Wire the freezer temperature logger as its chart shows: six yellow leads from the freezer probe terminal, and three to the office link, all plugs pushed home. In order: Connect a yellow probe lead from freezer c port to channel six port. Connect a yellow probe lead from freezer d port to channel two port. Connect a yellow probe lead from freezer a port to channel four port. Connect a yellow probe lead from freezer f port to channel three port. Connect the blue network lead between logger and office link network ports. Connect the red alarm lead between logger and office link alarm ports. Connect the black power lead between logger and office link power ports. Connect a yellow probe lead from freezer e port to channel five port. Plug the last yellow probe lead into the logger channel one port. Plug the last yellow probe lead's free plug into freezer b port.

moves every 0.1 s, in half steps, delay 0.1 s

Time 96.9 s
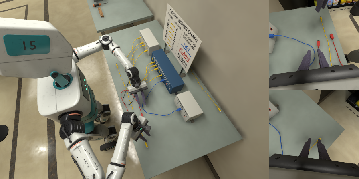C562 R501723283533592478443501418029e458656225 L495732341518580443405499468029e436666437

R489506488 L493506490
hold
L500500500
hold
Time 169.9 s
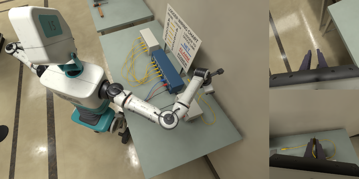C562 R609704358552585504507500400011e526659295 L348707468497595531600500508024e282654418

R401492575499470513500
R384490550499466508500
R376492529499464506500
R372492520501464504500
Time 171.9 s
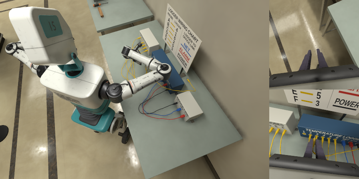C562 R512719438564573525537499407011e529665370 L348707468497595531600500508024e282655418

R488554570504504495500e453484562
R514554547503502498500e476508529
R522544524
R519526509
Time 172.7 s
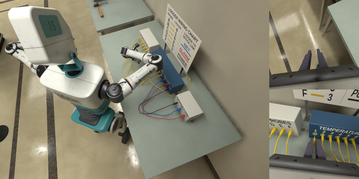C562 R512732452568569525534500406011e519663386 L348707468497595531600500508024e282654418

R500500500497500507500
R503500500495500513500
R506500501490502524500
R507500503485502535500
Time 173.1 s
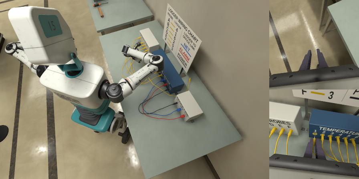C562 R512732452563575523534500406011e520663384 L348707468498595531600500508024e282654418

R508500504486500539500
R508500504488500538500
R508500504491500529500
R511500505
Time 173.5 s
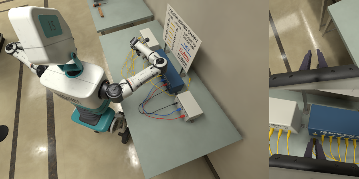C562 R514731452540591514533500406011e524662379 L348707468497595531600500508024e282654418

R511500502
R510498503
R512500504
R517502507
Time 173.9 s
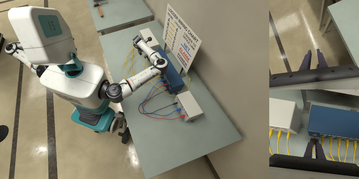C562 R515732453536592513534500406011e525662378 L348707468498595531600500508024e281654418

R520502508
R515500504
hold
R506500501500500497510
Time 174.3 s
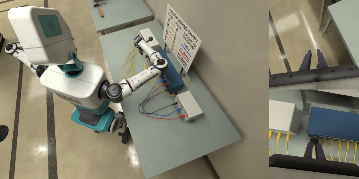C562 R517732454536592513534500406011e525662377 L348707468498595531600500508024e282654418

R506500501500500497507
hold
hold
hold
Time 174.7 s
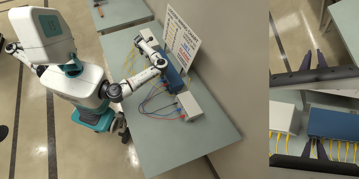C562 R518732454537592513534500406019e525662377 L348707468497595531600500508024e282654418

R500500500503500493500
R498500501507500485500
R500500500511500470500
R500500500515500455500
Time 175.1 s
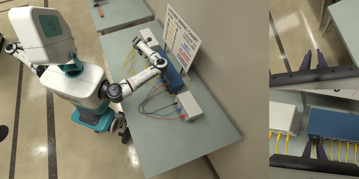C562 R518732454544588516534500406018e525662378 L348707468497595531600500508024e282654418

R498498501516500457500
R498498501512500469482
R500500500506500481500
Re493494510
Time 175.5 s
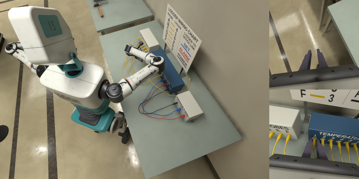C562 R517731454566571524534500406018e521663383 L348707468497595531600500508024e282654418

hold
hold
R506498501
R512496504
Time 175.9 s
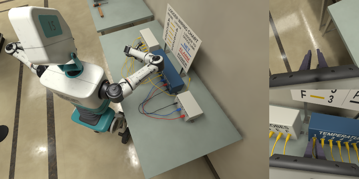C562 R517732454567570524534500406011e520663384 L348707468497595531600500508024e282654418

R519492506502500499500
R526490509502502496500
R527490510
R530492511504502492500
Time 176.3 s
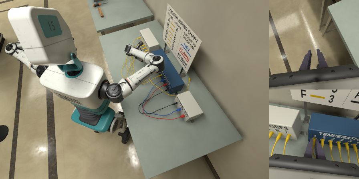C562 R518731454566571523534499406011e521662383 L348707468498595531600500508024e281654418

R530496511
R530498511
hold
R530494511
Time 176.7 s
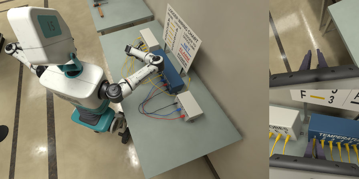C562 R519731454567571524534499406011e521663383 L348707468498595531600500508024e281654418

R522494507
R510496503504502495500
R503498500
R503498500503500498500
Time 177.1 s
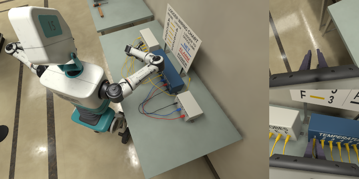C562 R519732454567570524534499406011e521663384 L348707468497595531600500508024e282654418

hold
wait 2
R500498500
R499498498499500498513
hold
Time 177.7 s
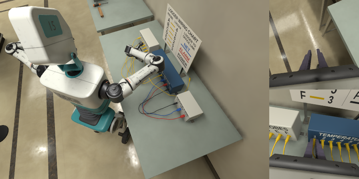C562 R519732454567570524534500406011e521663383 L348707468497595531600500508024e282654418

hold
hold
R497500500
R488488496
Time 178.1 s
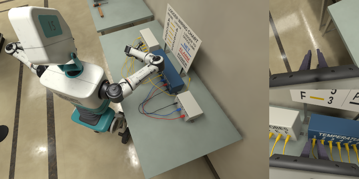C562 R519731454568569524534499406024e521663384 L348707468497595531600500508024e282654418

R476472490
R475448471501492502500
R484430450500482503500
R520428432496472505500
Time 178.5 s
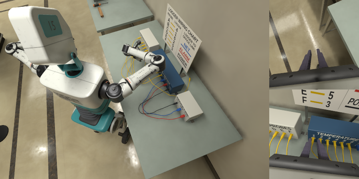C562 R514723450566570527538500408024e522660382 L348708468498595531600500508024e282654418

R552438421496464508500
R570448416496462508500
R578452416495462506517
R581458418493462505500
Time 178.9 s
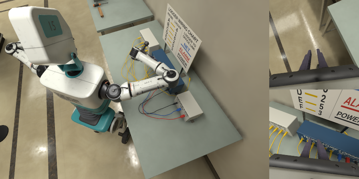C562 R525710433553574542561500421024e535655351 L348707468498595531600500508024e282654418

R586466417493464505500
R590472416493466505500
R593476417495468503500
R594482419494468502500e454548398
